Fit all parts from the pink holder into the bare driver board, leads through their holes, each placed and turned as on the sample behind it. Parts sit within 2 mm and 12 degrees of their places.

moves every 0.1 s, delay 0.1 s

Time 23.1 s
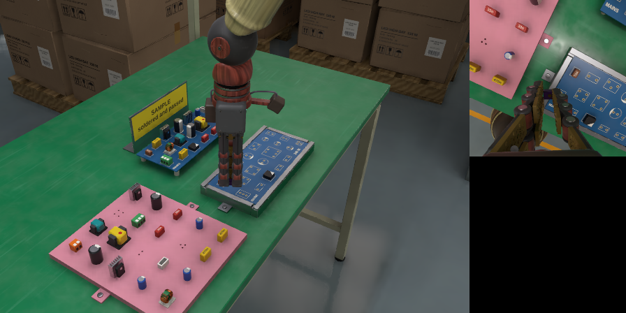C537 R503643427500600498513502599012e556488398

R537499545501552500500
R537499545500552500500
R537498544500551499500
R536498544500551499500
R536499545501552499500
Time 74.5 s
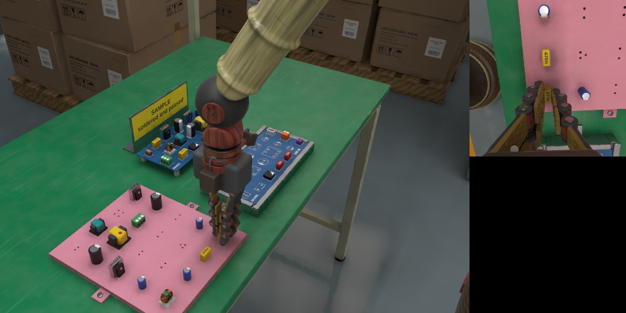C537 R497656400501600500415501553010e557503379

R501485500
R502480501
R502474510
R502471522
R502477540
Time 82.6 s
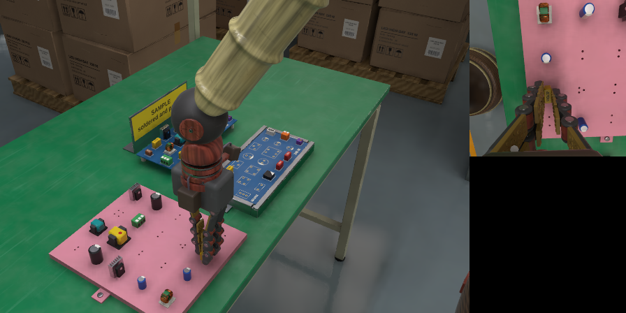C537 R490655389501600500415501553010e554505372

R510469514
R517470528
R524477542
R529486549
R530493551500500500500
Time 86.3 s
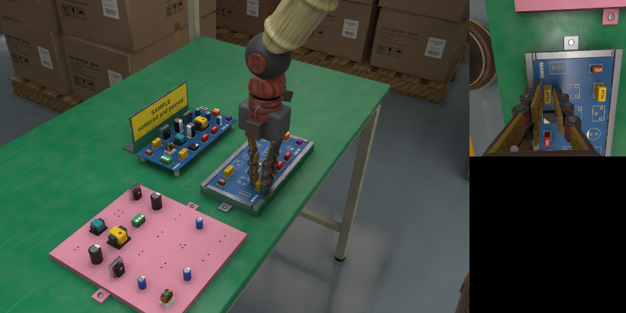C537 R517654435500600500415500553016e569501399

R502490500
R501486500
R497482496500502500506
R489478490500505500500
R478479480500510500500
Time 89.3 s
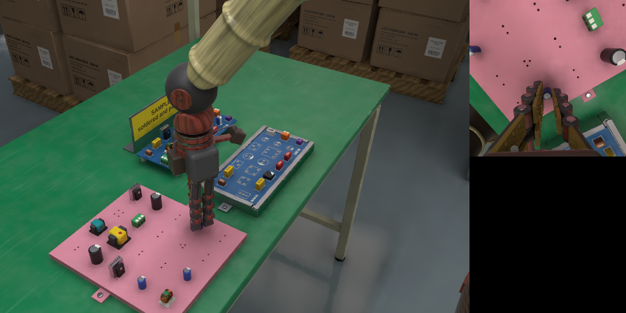C537 R486655408501600500453500588012e553509382

hold
R501498500500500500497
R501495500
R502490500
R502484500
R502479501
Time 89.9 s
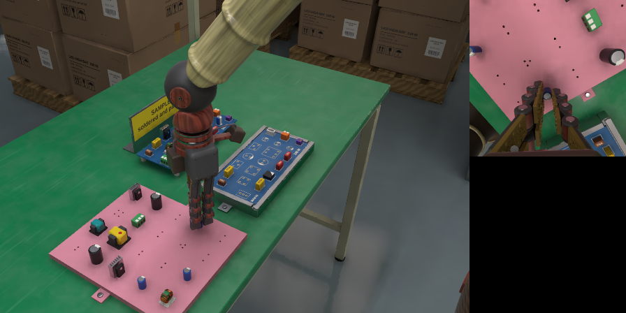C537 R486654408502600500453501588012e554509382

R505472508
R512470517
R521474531
R528482542
R532490550
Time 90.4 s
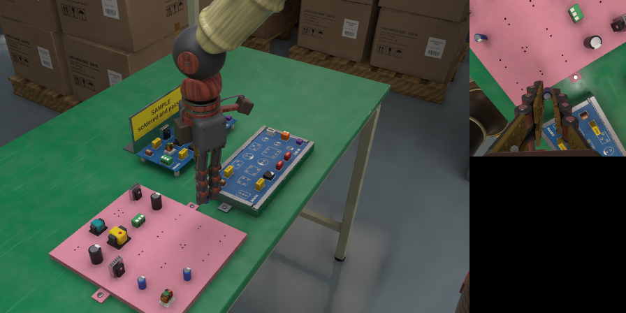C537 R490641415501600500453500588012e561501384

R533495551500500500500
R533497550
R533498549
R533499549
R533499550
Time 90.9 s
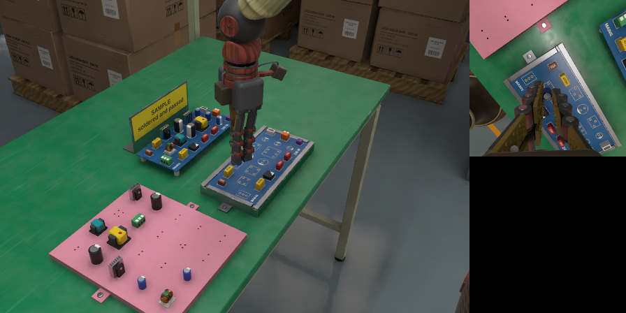C537 R507639441501600499453501588012e571498397

R533500550500500500500
R533501549
R530503546
R526506540
R520512529
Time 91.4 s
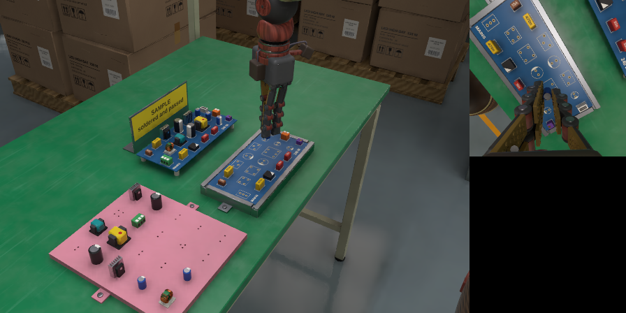C537 R523640467500600499453501588012e579501411

R514516519
R507515509
R502512502
R501507499
R501504499
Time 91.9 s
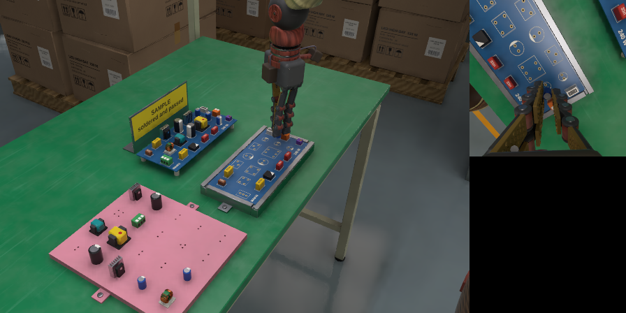C537 R529648476501600499453501588012e580507418

R501501499
hold
hold
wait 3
R500499499
hold
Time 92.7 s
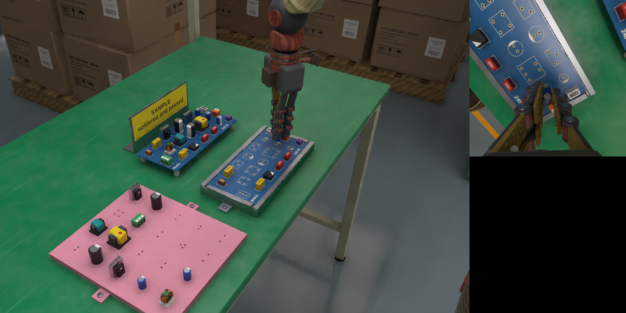C537 R529649476501600499453501588012e580508419

R501498499
hold
hold
R501500499
R502501499501499500500
R502502499501498500500
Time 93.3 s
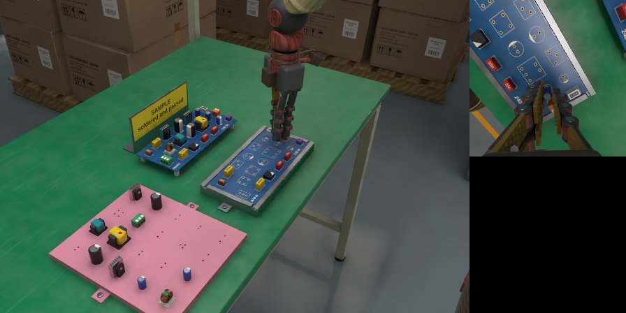C537 R529649476501600499453501588012e580508419

R501502499
R500502499
R500502499
R501502500
hold
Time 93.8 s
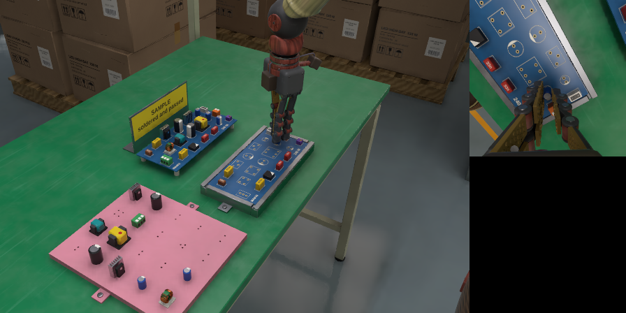C537 R529651476501600500452500588012e579509419

R501500500
R501500499
hold
hold
R501500499500500500506
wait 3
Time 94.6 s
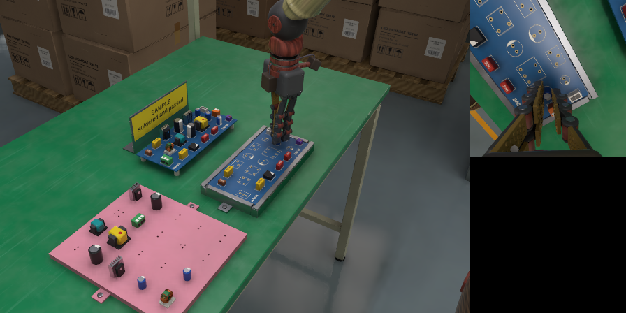C537 R529652476501600500452500588012e579509419

hold
hold
R501496499
R501493499
R501490500
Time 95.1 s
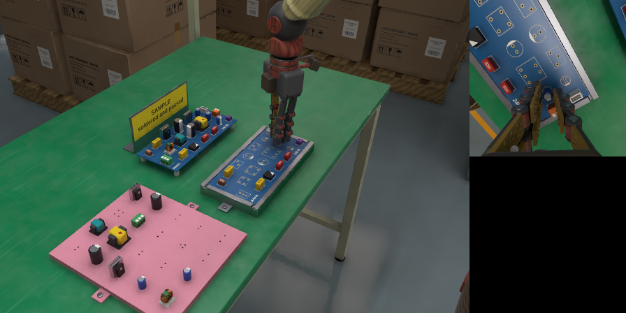C537 R529652475501600500452500588018e579509419

R501487500
R499483494500499500504
R493478483500498500500
R485478468500496500500
R479485454500495500500
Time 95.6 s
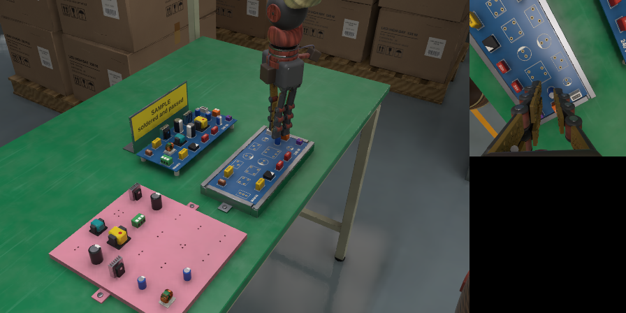C537 R527644471501600500450500587018e580504415

R476492446499493500500
R475496444499492500500
R475498445499492500500
R475498445499492500500
R475498446499492500500
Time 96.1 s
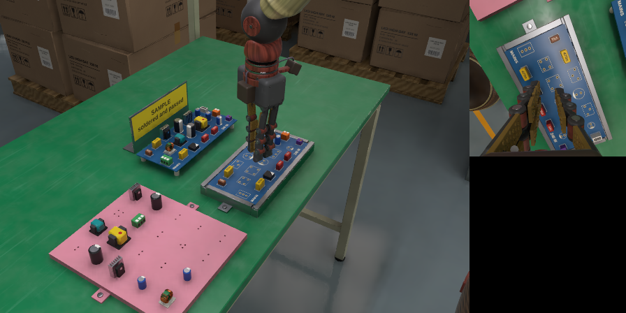C537 R514641443501600500439500579022e574498400

R476498445500492500500
R476499445500491501500
R475499445499491501500
R475498445499492500500
R476498446499492500500
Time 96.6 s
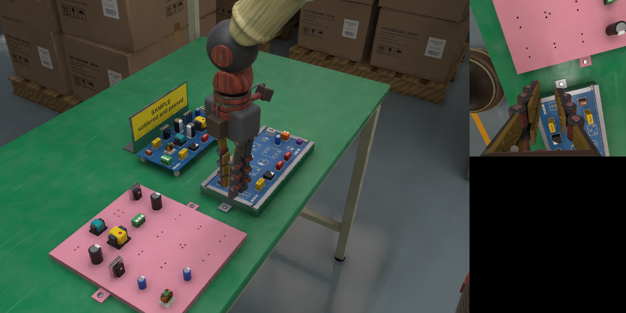C537 R500641414501600501428500569022e567496385

R476498446499492501500
R475500445499492501500
R476503448499492500500
R479507453499493500500
R484511463499494501500
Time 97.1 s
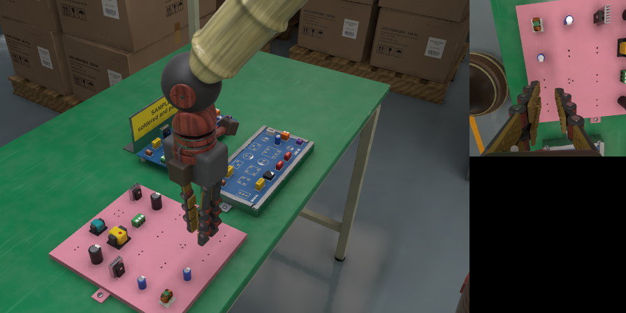C537 R487643386502600501418501558022e560499370

R490517475499496501500
R495517487
R499513495
R501506499
hold
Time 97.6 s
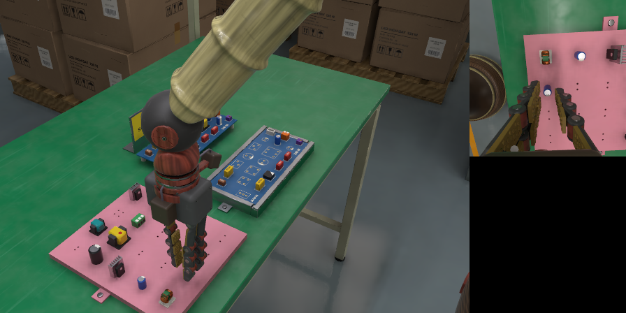C537 R482651376501600501416501554022e553505364

hold
R501498501500499500500
hold
R501498500
R502500500
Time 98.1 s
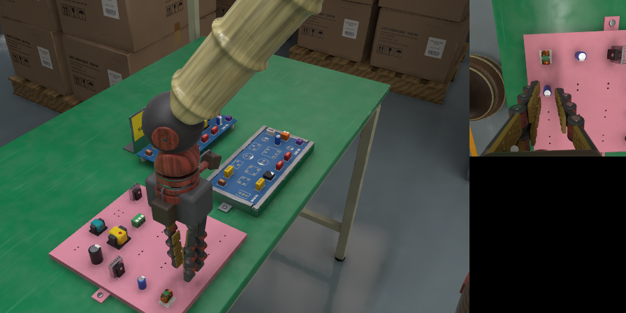C537 R482651377501600500415501553022e553506365

R502505500
R502508501
R501508501
R501504501500500500487
hold
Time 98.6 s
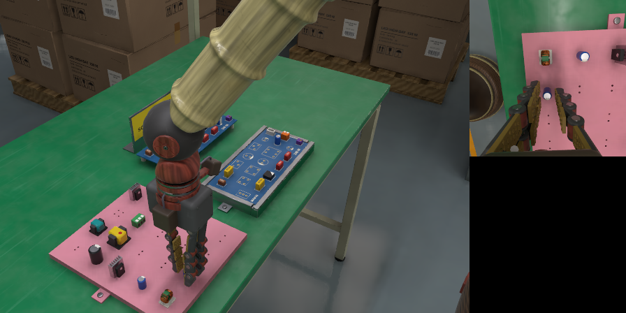C537 R482655377501600500415501553022e552508365

hold
hold
hold
hold
hold
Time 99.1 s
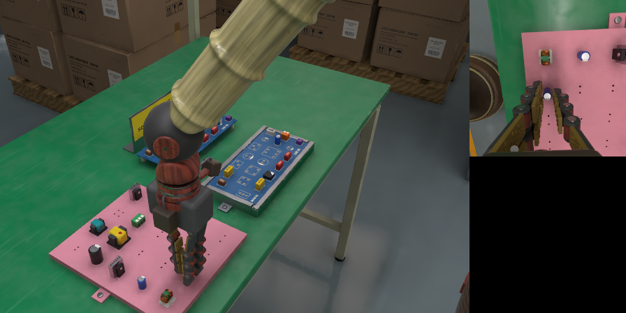C537 R482655377502600500415501553012e552508365

hold
R501496500
R501492500
R503481502
R505469507
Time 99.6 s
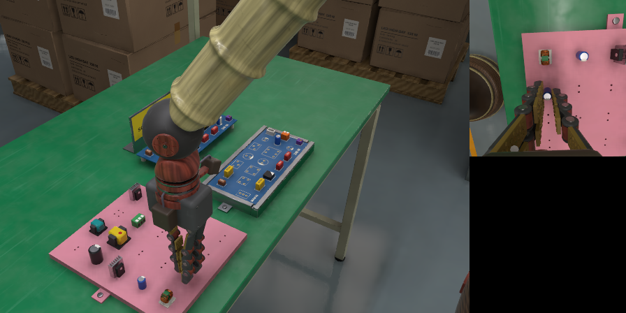C537 R482653377502600500415501553012e552507365

R509462520
R515465538
R521475551
R523486558
R523494559500500500500
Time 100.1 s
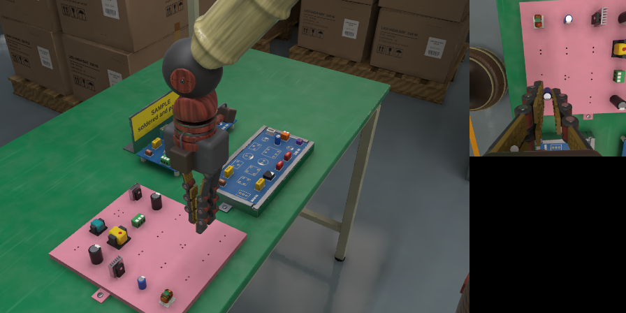C537 R489638394501600500415501553012e561497371

R524497559
R524498559
R524498559
R524499560
R524499560
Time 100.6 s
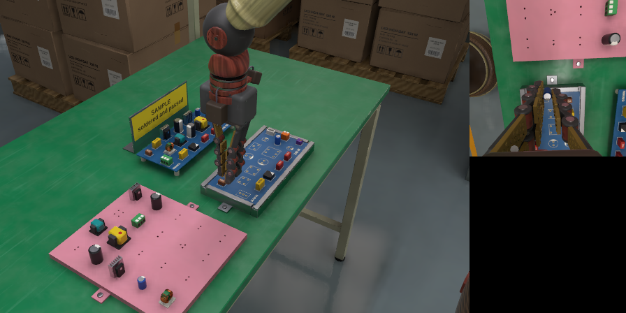C537 R501637425501600499415501553012e568497387

R524499560
R524498559
R524499559
R524499560
R523502557
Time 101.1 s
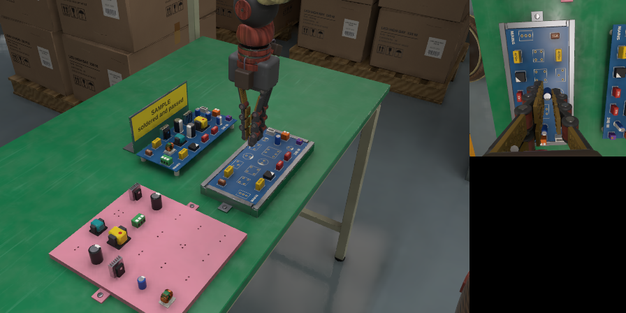C537 R513638457501600499415501553012e574500403

R521504552
R517509541
R512514530
R507518517
R504518506
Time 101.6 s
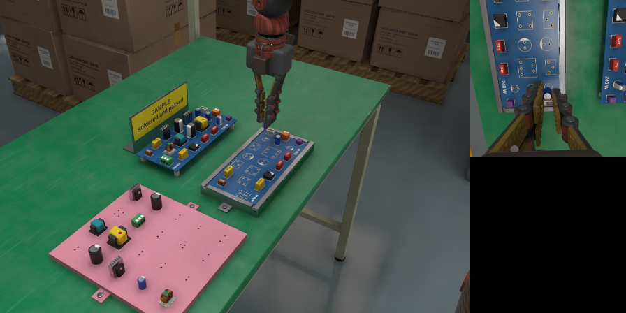C537 R522643479501600499415501553012e578508417

R501514500
R501509498
R501504499
R501501499
hold
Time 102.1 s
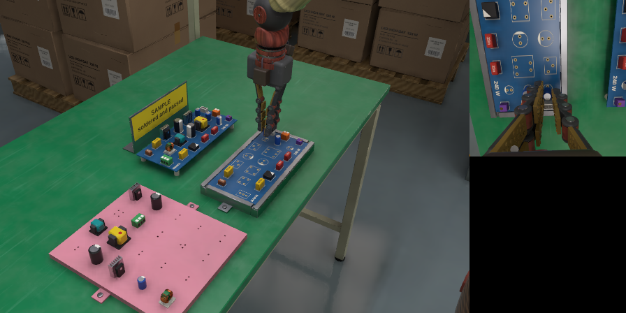C537 R522649480501600500415501553012e577513420

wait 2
R501499499
R501501500500502500500
R501503500
R501503499
R501502498
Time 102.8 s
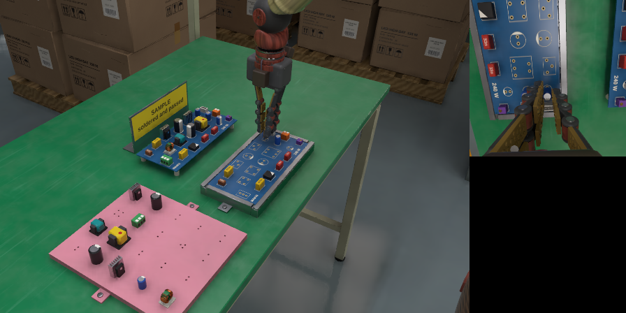C537 R522651480501600500416501555012e576514420

R501501499
R501501500
R501501500
R501501500
hold
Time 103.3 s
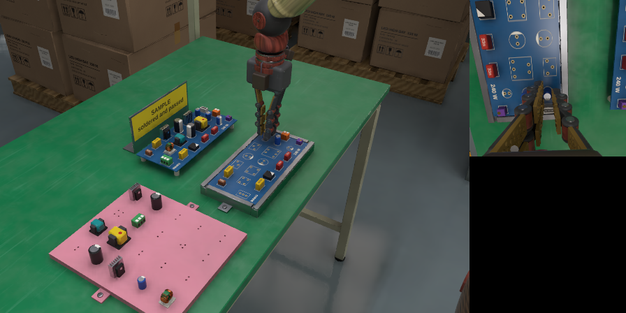C537 R522652480501600500416501555012e576515420

hold
R501498500
hold
hold
hold
R501498499500500500506
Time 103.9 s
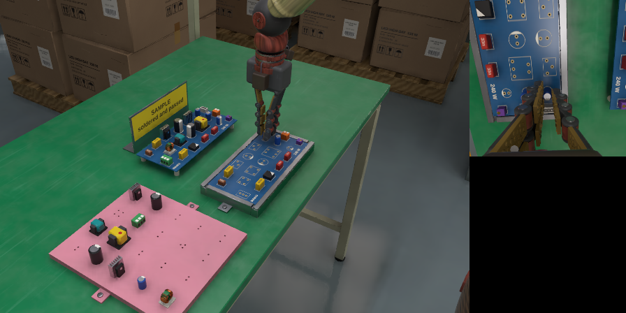C537 R522652480501600500416501555012e576515420

hold
hold
hold
hold
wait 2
R501496500
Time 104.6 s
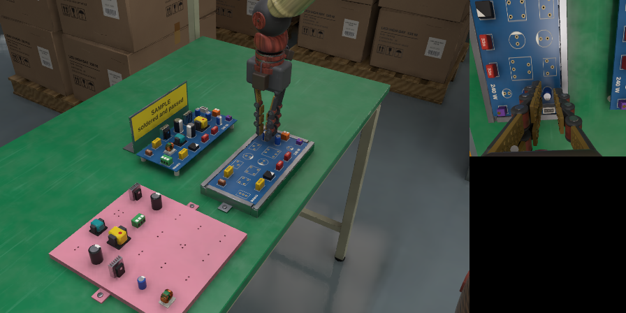C537 R522652480501600500416501555018e576515420

R501493499
R501488499
R499484495500500500504
R494479485
R486478472
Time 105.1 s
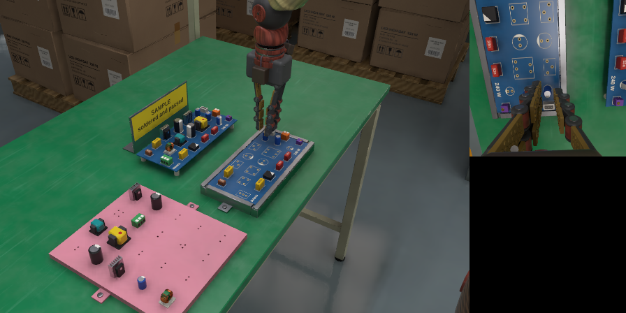C537 R521647479501600500416501555018e577512419

R478483459
R474491449500500500500
R472496445
R472497446
R472498447
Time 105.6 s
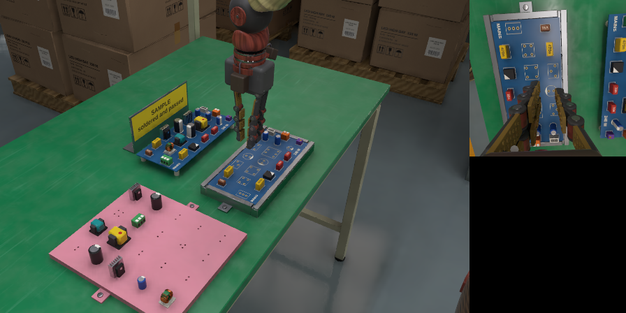C537 R509641455501600500416501555022e572505406

R473498447
R473498446
R473498446
R472498446499499501500
R472498447
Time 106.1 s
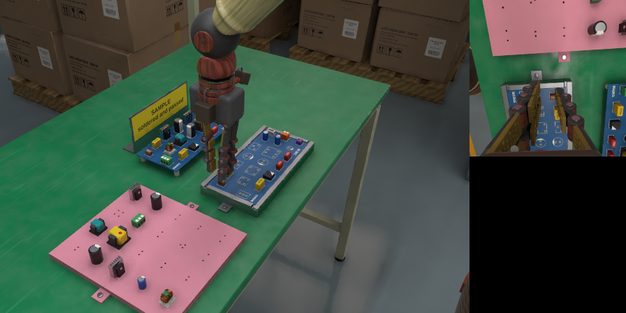C537 R493641427501600501416501555022e564503391

R473498447
R473498447
R472498447
R473499447
R473500447
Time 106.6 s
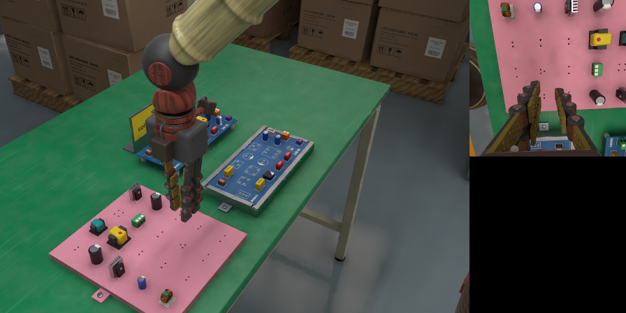C537 R478641399501600501416501554022e556505377

R474501448
R476505453
R481511461499499500500
R488517473
R493518485
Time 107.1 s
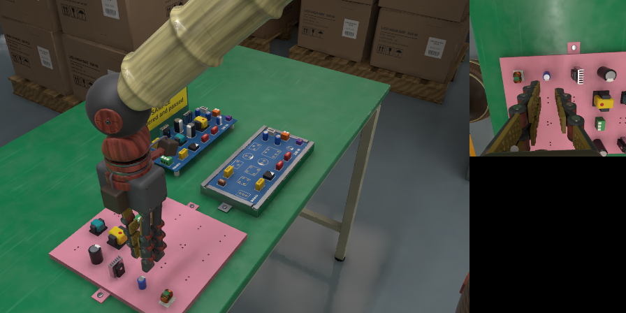C537 R465645375502600501415501553022e548512364

R498513495
R501507499
R501501500500500501500
hold
hold
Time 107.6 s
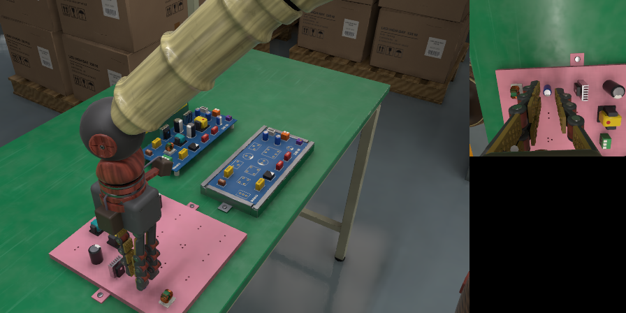C537 R463651372501600500415501553022e545517362

R502498500
R502500500
R502504500
R502507500
R501507500
R501505500500500500487
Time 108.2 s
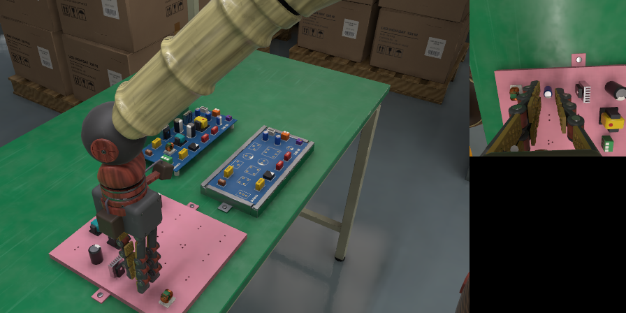C537 R463653372501600500415501553022e545518362

hold
hold
R501497500500500501500
hold
hold
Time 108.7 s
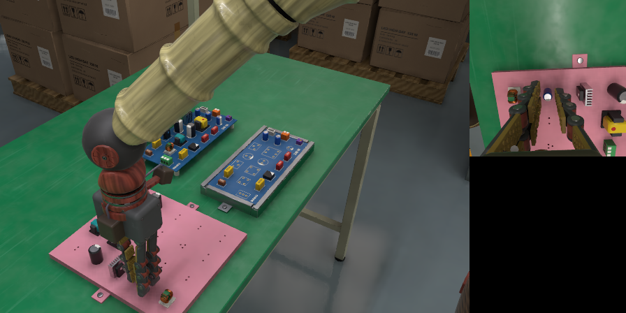C537 R463655372501600500415501553019e544519362

hold
hold
R502496500
R502492500
R503484502500501500500
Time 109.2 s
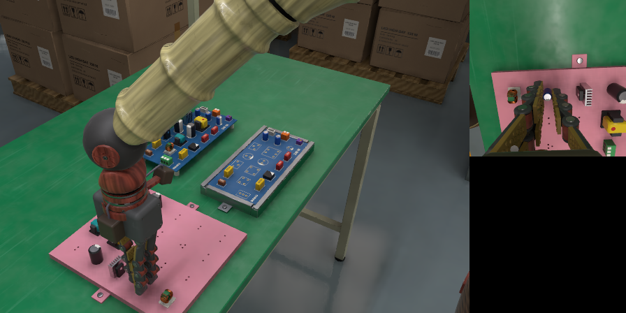C537 R463655372501600500415501553012e544519362

R506472506500505500500
R512463514500510500500
R522463529500515500500
R532472542500518499500
R537483549499521499500
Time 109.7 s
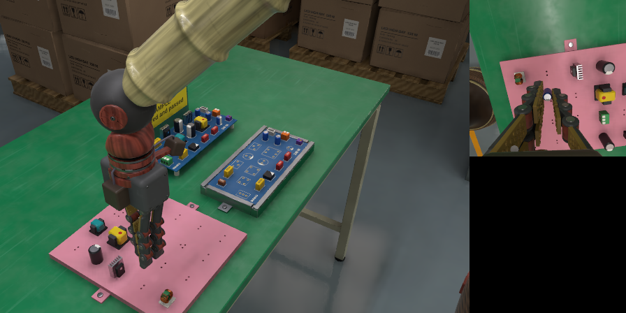C537 R468641378500600501423500564012e551508365

R537492551500523499500
R538497551500523499500
R539499551501523499500
R539498551501523500500
R539498551501523500500
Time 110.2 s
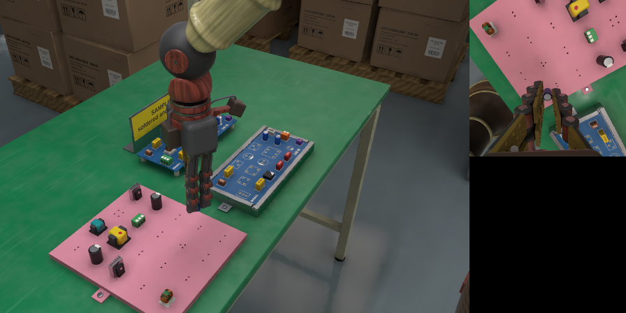C537 R487637404501600499455501589012e562500378

R539498551501523500500
R538498551501523500500
R539499551500522499500
R539499551500522499500
R539499551501523499500
